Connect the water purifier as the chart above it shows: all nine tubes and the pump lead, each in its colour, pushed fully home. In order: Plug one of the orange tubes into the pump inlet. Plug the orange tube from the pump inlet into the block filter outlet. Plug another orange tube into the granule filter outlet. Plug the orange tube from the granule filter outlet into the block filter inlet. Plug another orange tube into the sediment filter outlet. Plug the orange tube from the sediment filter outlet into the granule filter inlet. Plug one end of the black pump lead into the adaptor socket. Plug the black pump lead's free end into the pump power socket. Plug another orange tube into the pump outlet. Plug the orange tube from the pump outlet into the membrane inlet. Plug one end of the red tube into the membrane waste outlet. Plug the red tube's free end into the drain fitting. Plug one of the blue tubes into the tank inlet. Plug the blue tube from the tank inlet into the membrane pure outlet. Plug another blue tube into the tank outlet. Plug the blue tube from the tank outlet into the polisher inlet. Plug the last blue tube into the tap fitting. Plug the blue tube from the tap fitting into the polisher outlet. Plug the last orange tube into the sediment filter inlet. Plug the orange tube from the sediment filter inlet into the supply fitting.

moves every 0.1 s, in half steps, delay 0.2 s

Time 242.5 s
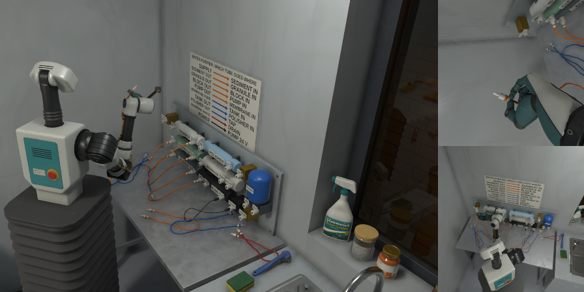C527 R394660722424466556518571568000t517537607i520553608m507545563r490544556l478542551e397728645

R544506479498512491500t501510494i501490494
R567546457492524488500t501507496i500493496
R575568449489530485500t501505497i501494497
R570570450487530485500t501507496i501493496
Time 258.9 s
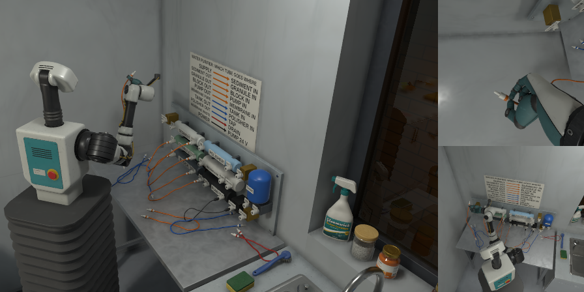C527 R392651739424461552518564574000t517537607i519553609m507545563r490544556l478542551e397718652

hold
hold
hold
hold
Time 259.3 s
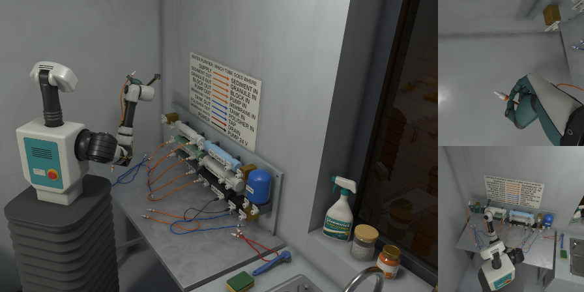C527 R392651739424461552518564574000t517537607i519553609m507545563r490544556l478542551e397718652

hold
hold
hold
hold
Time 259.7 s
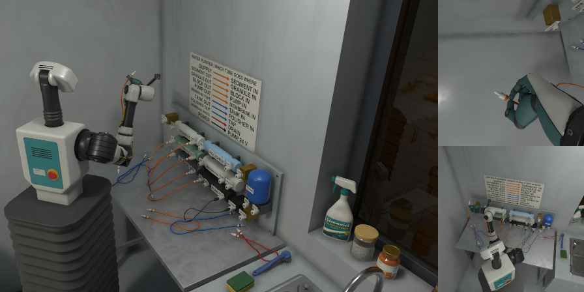C527 R392651739424461552518564574000t517537607i519553609m507545563r490544556l478542551e397718652

hold
hold
hold
R514506493498504489500
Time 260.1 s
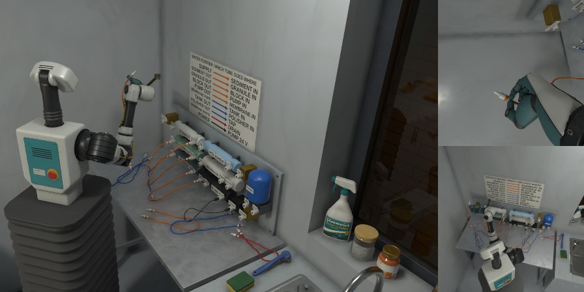C527 R392651739424461552518564574000t517537607i519553609m507545563r490544556l478542551e397718652

R531520488494510480500
R548546486485516474500
R559570484481518473500
R561580474482518480500i501493496
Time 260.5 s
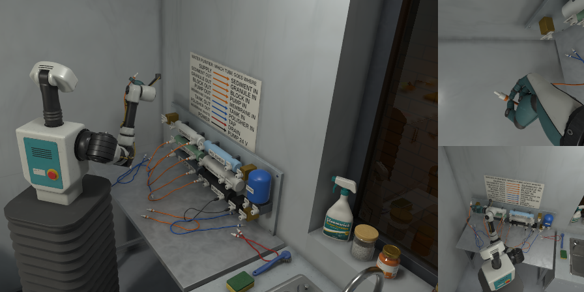C527 R399657738424473559531565569000t517537607i519553609m507545563r490544556l478542551e400720651

R560578462485518484500
R558574451487518485500t501507497
R557572445487518485500t502508496i502492495
R556572443485518486500t502509495i502490494
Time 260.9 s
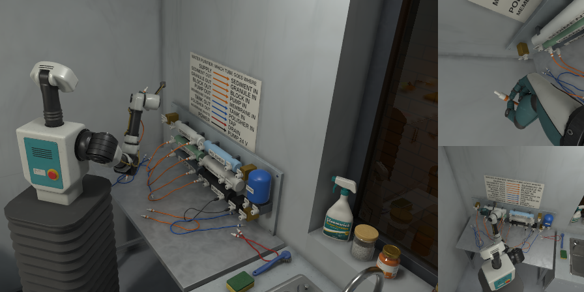C527 R415677730431493572550567555000t517537607i519553609m507545563r490544556l478542551e406729644

R556572443485518486500t501511494i501489493
R555572444483520486500t501512494
R555572446479520485500t501510494
R555572446475520484500t502511494
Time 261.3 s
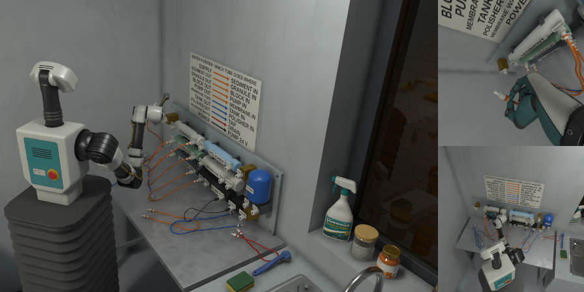C527 R428694718443509581564567538000t517537607i520553609m507545563r490544556l478542551e413739632

R555572446474520486500t502512493i501488492
R553574446472522488500
R553572446470522489500
R551572446470522489500t502512493
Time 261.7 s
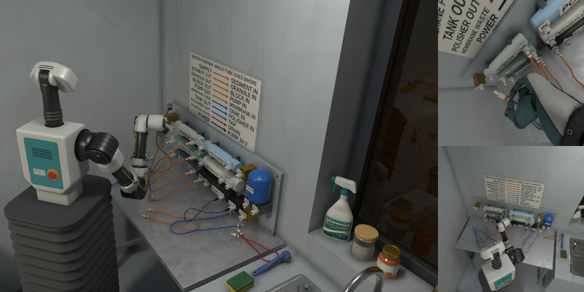C527 R439709708455527585573566517000t517537607i519553609m507545563r490544556l478542551e418745620

R549572445469522491500
R545574442469524493500
R542576440471526494500
R531578433474528496500t502511494i502489493
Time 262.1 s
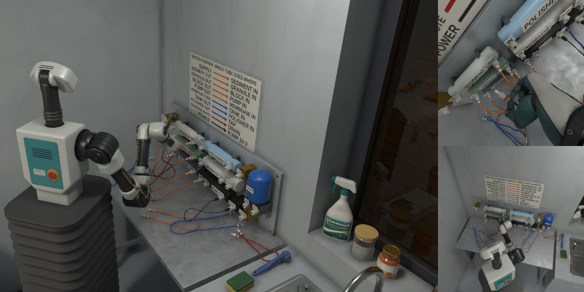C527 R451726696472549583578562490000t517537607i519553609m507545563r490544556l478542551e423748611

R520576427480528500500t502510495i502490494
R510574424484530500500t501506497i501493496
R505576421483532502500i500494496
R504578427483532502500i501493496
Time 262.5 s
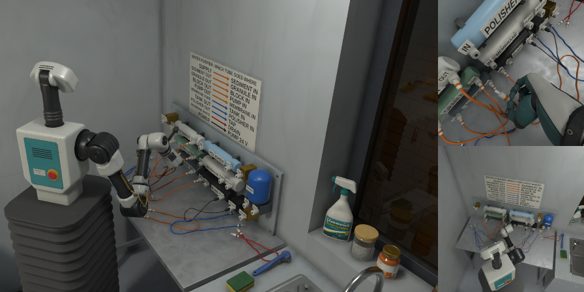C527 R458744681489562578574557465000t517537607i519553609m507545563r490544556l478542551e420753596

R511582439483532502500t501506497i501494496
R531584470479530502500
R553580503475524501500
R567574531475520501500
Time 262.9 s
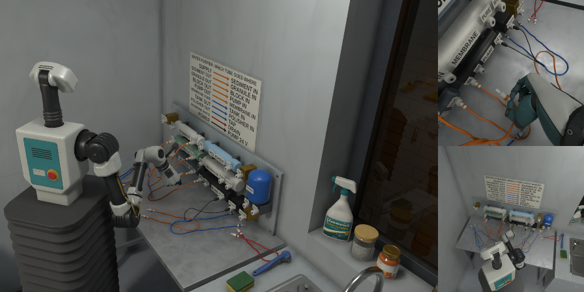C527 R463765668507573568560551439000t517537607i519553609m507545563r490544556l478542551e416755586

R568566544477516501500i501493496
R553548538483512502500t502508496i502492495
R535528526487508501500t502509496i502491495
R525510518494504501500t502510495i502490494
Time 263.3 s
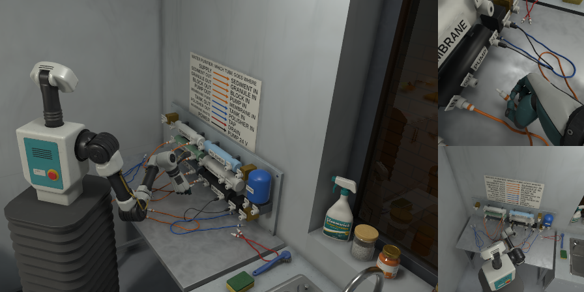C527 R476778675512582556553543427000t517537606i519553609m507545563r490544556l478542551e423752598

R517500514t501509495i500491494
R510496508t501507496i500492495
R505496505t501506497i500494496
hold
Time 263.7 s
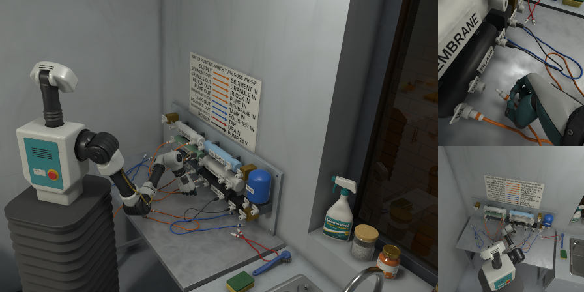C527 R481779678513583554551541425000t517537607i519553609m507545563r490544556l478542551e425750602

Rt501506497
hold
hold
hold
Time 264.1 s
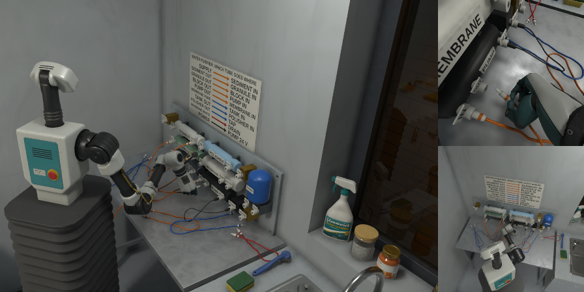C527 R481779678513583554552541425000t517537607i519553609m507545563r490544556l478542551e426750603

hold
hold
hold
hold
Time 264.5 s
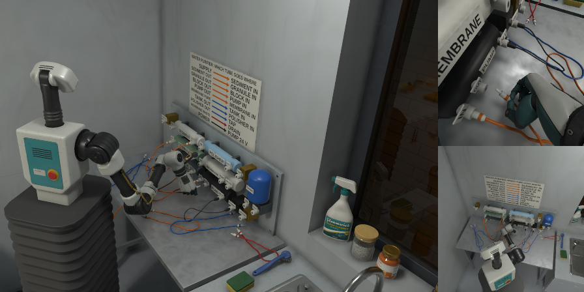C527 R481779678513583554552541425000t517537607i519553609m507545563r490544556l478542551e425750603

hold
hold
hold
hold
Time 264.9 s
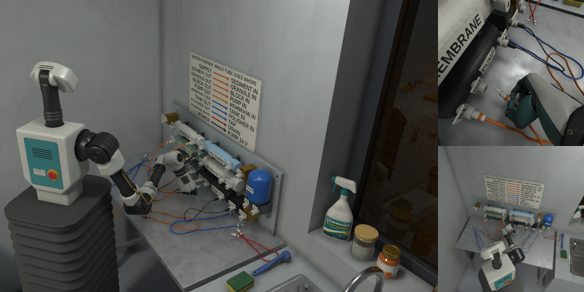C527 R481779678513583554552541425000t517537607i519553609m507545563r490544556l478542551e425750603

hold
hold
hold
hold
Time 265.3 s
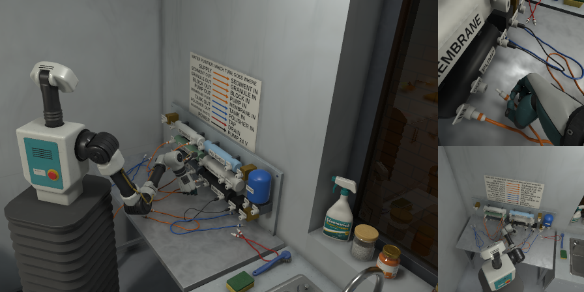C527 R481779678513583554552541425000t517537607i519553609m507545563r490544556l478542551e425750603

hold
hold
hold
hold
